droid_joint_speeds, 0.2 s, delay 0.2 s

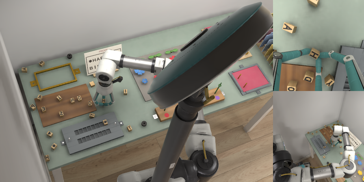R joints 95 20 -96 82 -90 84 79, 560 22 22, 0 0 -100, -96 29 0, 16, tips 0 -29 201, 6 4 200, -6 4 200. Torso joints 290. Base. Camera -229 280 1572, 45 -24 -86, -29 -95 11

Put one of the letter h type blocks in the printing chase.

[0.14, 0.02, 0.06, 0.09, 0.07, 0.12, -0.03, 0.99, 0.000, 0.000, 0.000, 0.000, 0.000, 0.000, 0.000, 0.000, 0.000, 0.000, 0.000, 0.000, 0.00]
